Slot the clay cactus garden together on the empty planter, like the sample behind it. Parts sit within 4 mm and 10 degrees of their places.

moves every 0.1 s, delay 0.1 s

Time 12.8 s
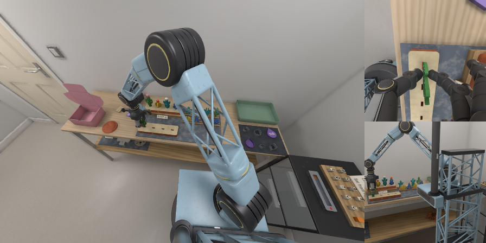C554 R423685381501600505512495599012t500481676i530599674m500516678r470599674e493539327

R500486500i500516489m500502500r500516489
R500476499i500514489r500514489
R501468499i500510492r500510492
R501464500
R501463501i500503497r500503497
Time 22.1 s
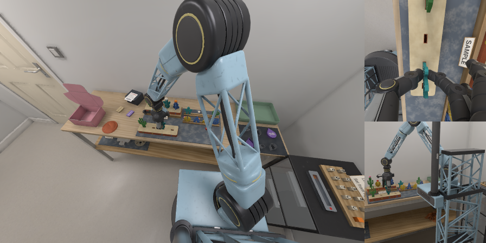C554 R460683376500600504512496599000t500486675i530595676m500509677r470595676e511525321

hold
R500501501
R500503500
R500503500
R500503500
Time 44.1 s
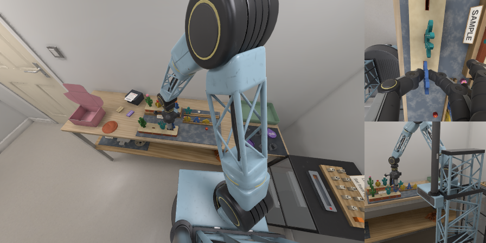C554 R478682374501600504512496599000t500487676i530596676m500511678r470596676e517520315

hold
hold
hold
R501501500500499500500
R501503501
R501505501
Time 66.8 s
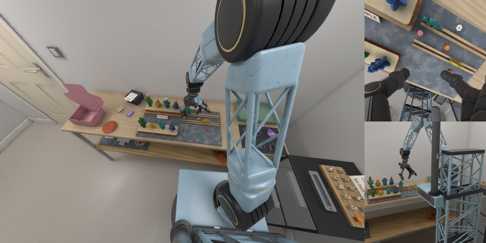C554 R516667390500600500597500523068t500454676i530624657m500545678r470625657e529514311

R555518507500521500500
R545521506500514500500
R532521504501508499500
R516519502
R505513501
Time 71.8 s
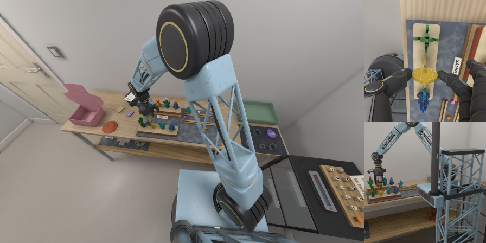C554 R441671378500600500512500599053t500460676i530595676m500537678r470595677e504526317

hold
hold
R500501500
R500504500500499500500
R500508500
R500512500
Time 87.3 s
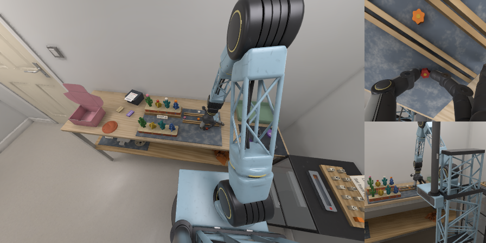C554 R545700382500600500592500540019t500478675i530621661m500520677r470624657e541526333

R499493500t500507498i500492506r500492506
R497484500t500507498i500492506r500492506
R488472499500499500500t500508498i500493505r500492506
R476463499500498500500t500507498i500494504r500492505
R463461499500497500500i500495503m500490496r500492505
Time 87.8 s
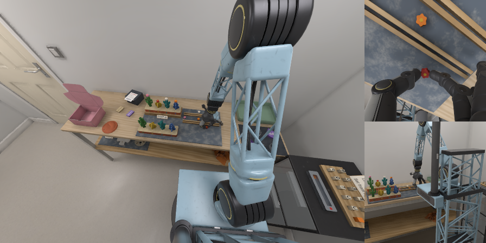C554 R543693382500600500592500540016t500479675i530611668m500519678r470613666e539522327

R453464499500497500500r500492505
R447469500499496500500i500496502r500492505e486488474
R444473499499495501500i500496502r500492505e487492480
R443476499499495501500i500495503r500494503e485495484
R442479499499494501500i500495502
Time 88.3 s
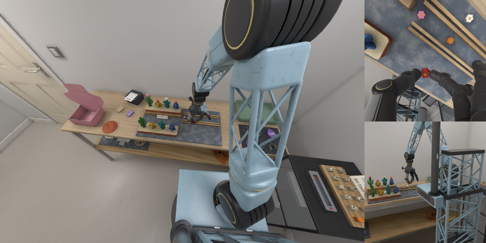C554 R518675381500600500589500546016t500479675i530604672m500519677r470601674e531514311

R441482499500494501500
R440485499500494501500i500497501r500497501
R439487499499495501500i500496502
R439489500499495501500
R438492499500495501500
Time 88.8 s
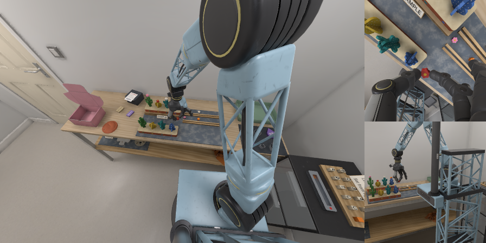C554 R486665380499600499583501555016t500479675i530598675m500519677r470596676e521514307

R438495498500495501500
R439500499500495501500
R440505500500496501500
R449512499500497501500
R462520499
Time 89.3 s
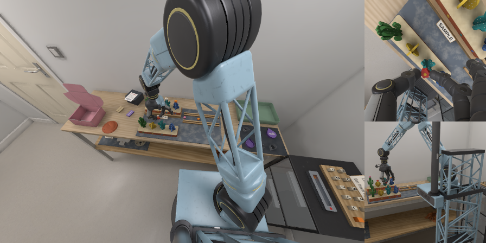C554 R452664379499600499578502562016t500479675i530595676m500519677r470595676e507520309

R479521500
R493518500
R500510500
R501503500
hold
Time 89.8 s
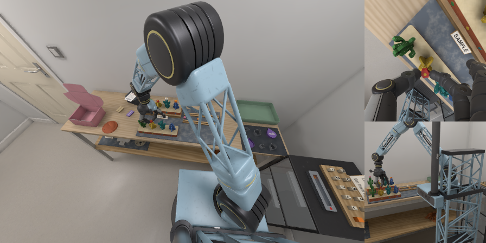C554 R441673379499600498577502564016t500479675i530595676m500519677r470595676e498527314

hold
hold
hold
R500501500500499500500
R500502500500498500500
R500504501500498500500
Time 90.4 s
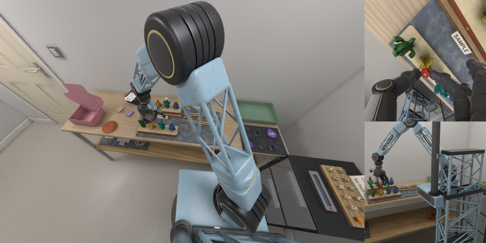C554 R441673379498600499577502564016t500479675i530595676m500519677r470595676e499527314

R501505500
R501506500
R500505500
R500505500
R500505500
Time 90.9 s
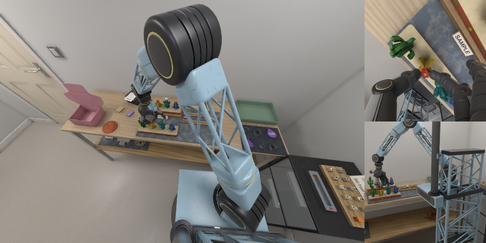C554 R441676379498600498576502565016t500479675i530595676m500519677r470595676e498528315

R500505500
R500504500
hold
hold
Ri500499500m500492498
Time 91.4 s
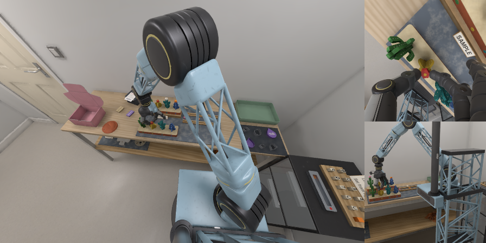C554 R441678379498600499576502565016t500479675i530595676m500519677r470595676e497529316

R501501500t500503499m500497499
Rt500499500i500501500m500501500
R500501500i500501500
Rt500499500
Rt500499500m500501500
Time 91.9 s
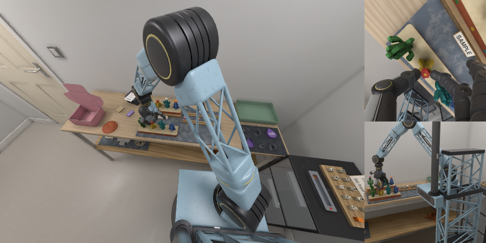C554 R441678379498600499576502565019t500478676i530596676m500520678r470595676e497529316

Rt500497500m500502500
Rt500493500i500507497m500506500r500507497
Rt500492500i500516491m500507500r500517491
Rt500494500i500517490r500517490
R501498500t500497500i500514491r500516490
R501490500i500513490r500514489
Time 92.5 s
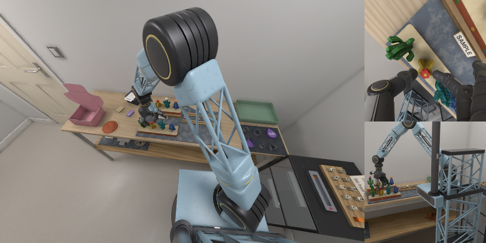C554 R441678379498600499576502565033t500471676i530608670m500527678r470608670e497529316

R503481500i500511491r500512491
R515473504500502500500i500509493
R530471508500504500500t500501500m500499500r500504496
R546480513500508500500r500502498
R556492516500511500500r500501499
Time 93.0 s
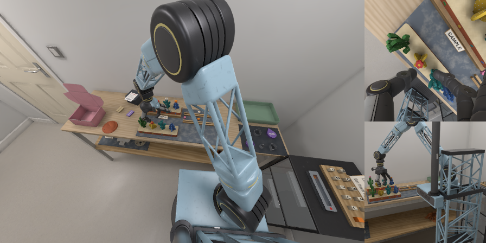C554 R448668380498600499578502563035t500470676i530624657m500528678r470624658e504523312

R560502518500513499500i500501499
R561506517500515499500i500502498
R560509517500517499500
R560512517500517499500
R559515516500517499500
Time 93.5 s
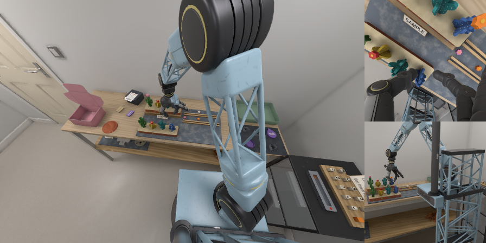C554 R479668390498600500591502541033t500471676i530623659m500527678r470625657e515519314

R558517516500517499500
R558519516500516499500
R557522517500515499500
R555525516501514499500
R552527514501512499500
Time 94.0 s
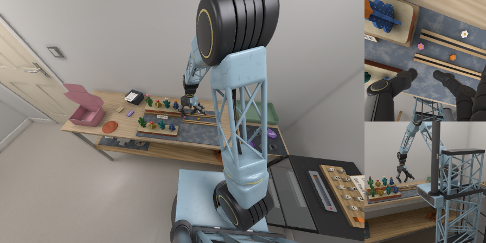C554 R511678400499600499599501511033t500471676i530623659m500527678r470625657e522523323

R542528511500508499500
R530527509500505499500
R516522505
R506516501
R501508500
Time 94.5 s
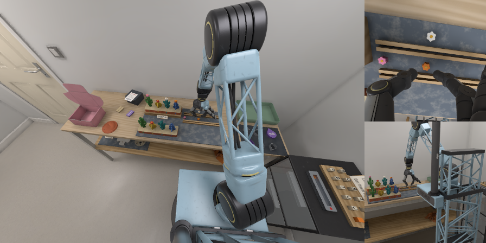C554 R530692405500600499600500497033t500471676i530623659m500527678r470625657e527531336

hold
hold
hold
R500507499
R501513499t500501500i500502498m500499500
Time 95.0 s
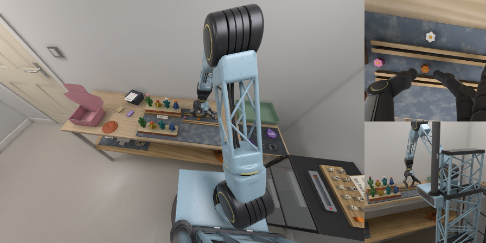C554 R531694406500600500600500497033t500471676i530623659m500527678r470625657e527532338

R501515499t500505500m500496500
R500511499
R500505500m500496500
Rt500505500m500496500
R500500500m500496500
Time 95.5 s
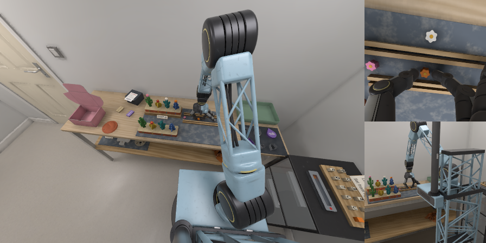C554 R531700405500600500600500497025t500475676i530622660m500524678r470625657e527535341

Rt500504500m500496500
Rt500501499m500497499r500499501
Rt500504499i500500499m500493498r500496504
R500499500t500507498i500496503m500489496r500493506
R497491498t500507498i500493506r500493506
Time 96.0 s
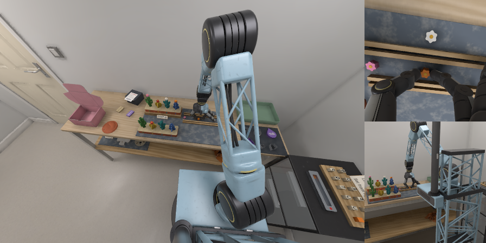C554 R531700405500600500600500497019t500478675i530621660m500520678r470624658e527535341

R492482495t500507498i500493505m500490497r500492506
R480472488500499501500t500507498i500495504r500492506
R467467481500497501500i500496503r500492506
R457464475500496500500i500494504m500489496r500492505
R452465473500496500500i500497502r500492505
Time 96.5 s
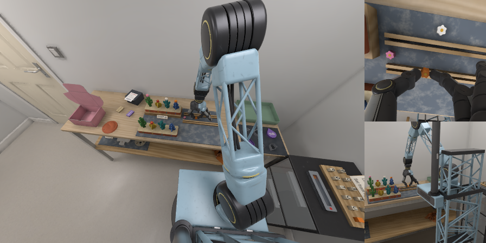C554 R522689400499600500600501499016t500479675i530611668m500519678r470612667e524527331

R450468472499496501500
R450470471499495501500i500499501r500493504
R449472470499495501500
R448475471500496501500
R453480474i500501499r500496502
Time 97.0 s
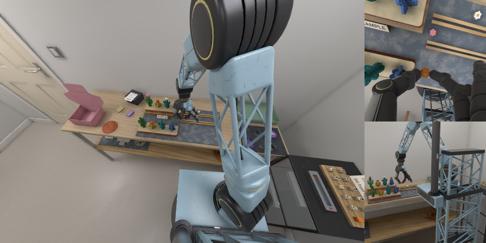C554 R495672384498600500600502507016t500479675i530607671m500519678r470602673e518517310

R461487478499498501500
R475498486
R488507494i500497501r500497501
R496507498i500495503
hold
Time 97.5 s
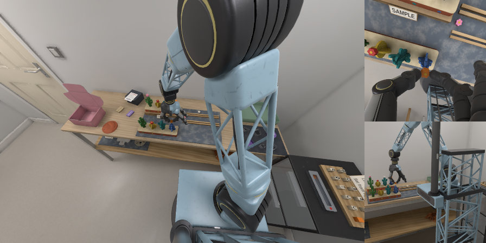C554 R478667374498600500599502510016t500479675i530607671m500519678r470598675e514515302

Ri500494503r500498501
Ri500497502
R500501500
R500502500500501500500i500498501
R500504501500502500500i500500499
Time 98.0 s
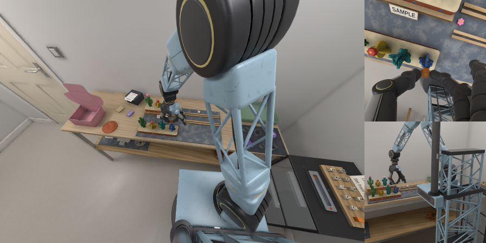C554 R478668374497600500599503510016t500479675i530601674m500519678r470595677e514515303

R500505501
R500505500i500499500
R501505500i500496502
R500505500
R500505500
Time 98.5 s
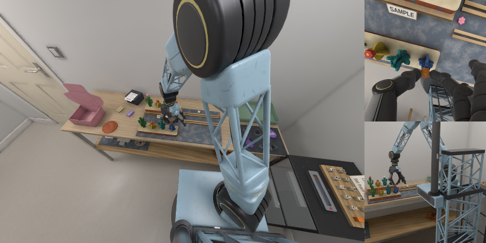C554 R478671374497600500600503508016t500479675i530599675m500519678r470594677e512516304

R500504500
R501504500
hold
hold
hold
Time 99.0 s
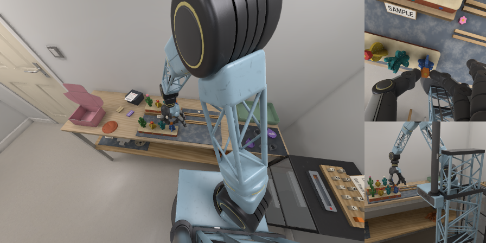C554 R478673374497600500600503508016t500479675i530596676m500519678r470594677e512517305

R500501500t500504499i500499500m500493498
Rt500501500i500499500m500498500
Rt500499500i500501500m500501500
Ri500501500
Rt500499500m500501500
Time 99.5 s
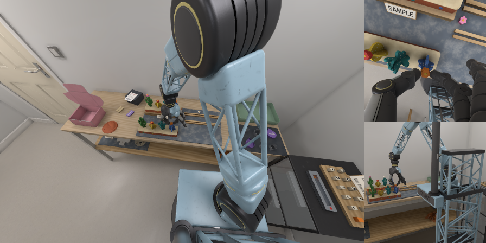C554 R478673375497600500600503508019t500478676i530596676m500520678r470594677e511517306

Rt500499500m500501500
Rt500496500m500504500
Rt500491500i500512494m500508500r500513493
Rt500493500i500517490m500506500r500519490
R500499500i500516490r500523486
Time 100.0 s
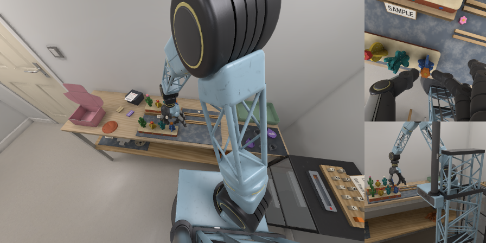C554 R478673375497600500600503508029t500473676i530602674m500526678r470600674e511517306

R500492500i500512492
R502484501i500513490r500508494
R512480509500501500500i500511491r500505496
R523481521500502500500r500505496
R535492531500503500500r500505495
